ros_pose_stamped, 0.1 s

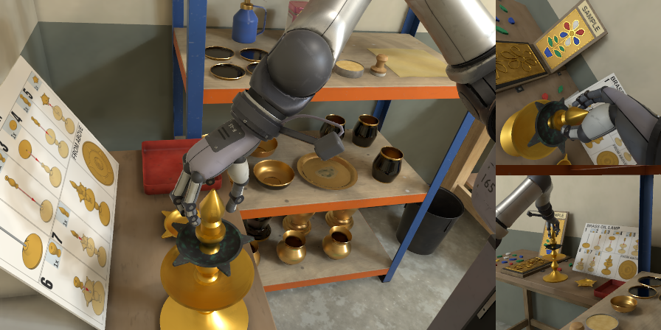R 531 39 242, -1 -1 -100, 94 35 -1, 35, tips 13 15 105, 20 64 106, 5 63 106, -9 33 55. Base. Camera 549 392 578, -12 -79 -60, -99 7 10
pose: {position: {x: 0.5312, y: 0.0387, z: 0.2420}, orientation: {x: -0.571, y: -0.821, z: 0.006, w: 0.001}}
gripper: {position: 0.0352}
thumb: {thumb_x: 0.0129, thumb_y: 0.0155, thumb_z: 0.1047}
index: {index_x: 0.0201, index_y: 0.0637, index_z: 0.1057}
middle: {middle_x: 0.0054, middle_y: 0.0629, middle_z: 0.1055}
ring: {ring_x: -0.0086, ring_y: 0.0335, ring_z: 0.0551}
base: {forward: 0.0000, left: 0.0000, turn_left: 0.000}

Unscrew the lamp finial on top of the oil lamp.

pose: {position: {x: 0.5326, y: 0.0382, z: 0.2428}, orientation: {x: -0.792, y: -0.610, z: 0.002, w: 0.000}}
gripper: {position: 0.0350}
thumb: {thumb_x: 0.0127, thumb_y: 0.0153, thumb_z: 0.1046}
index: {index_x: 0.0201, index_y: 0.0636, index_z: 0.1058}
ring: {ring_x: -0.0086, ring_y: 0.0335, ring_z: 0.0552}
base: {forward: 0.0001, left: -0.0001, turn_left: 0.000}
